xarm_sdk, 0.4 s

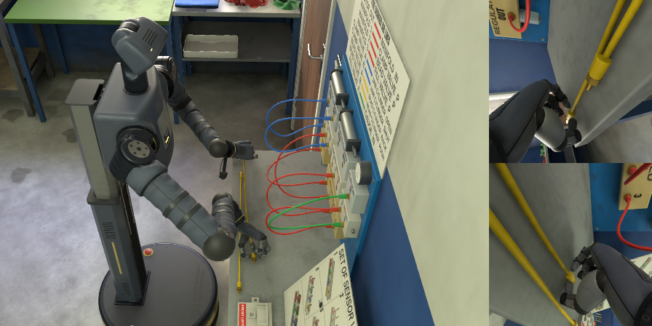R 423 -224 821, 5 -67 -75, 100 7 0, 10, tips 17 29 106, 17 65 108, 6 44 74, -10 40 66, -21 39 60. L 366 286 822, -6 67 -74, -100 -8 1, 10, tips 18 -29 106, 17 -65 108, 6 -43 74, -9 -41 66, -22 -40 60. Base. Camera 407 -1213 2197, -2 73 -68, 100 4 1
right.set_servo_cartesian([423.0, -223.9, 821.3, 179.9, 41.8, 93.9])
right.set_gripper_position(89)
right.move_thumb(17.3, 29.4, 106.3)
right.move_index(17.4, 65.2, 107.9)
right.move_middle(6.2, 43.8, 74.4)
right.move_ring(-10.1, 39.9, 66.1)
right.move_little(-21.1, 39.4, 59.7)
left.set_servo_cartesian([366.1, 286.0, 821.9, 179.6, 41.9, -85.7])
left.set_gripper_position(90)
left.move_thumb(17.8, -28.9, 106.3)
left.move_index(17.5, -64.9, 107.9)
left.move_middle(6.2, -43.2, 73.8)
left.move_ring(-9.5, -40.6, 65.8)
left.move_little(-21.7, -39.6, 59.6)
base.move(0.0, 0.0, 0.0)

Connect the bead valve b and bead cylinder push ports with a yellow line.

right.set_servo_cartesian([420.8, -224.0, 819.6, 179.9, 41.8, 93.9])
right.set_gripper_position(62)
right.move_thumb(17.2, 32.5, 106.2)
right.move_index(17.4, 60.4, 107.8)
right.move_middle(6.2, 43.9, 74.7)
right.move_ring(-10.2, 39.9, 65.4)
right.move_little(-21.7, 39.5, 59.4)
left.set_servo_cartesian([365.0, 285.6, 818.9, 179.6, 41.9, -85.7])
left.set_gripper_position(57)
left.move_thumb(17.4, -33.0, 106.0)
left.move_index(18.4, -60.2, 107.7)
left.move_middle(6.2, -43.4, 73.3)
left.move_ring(-9.5, -40.0, 65.2)
left.move_little(-21.6, -39.6, 59.7)
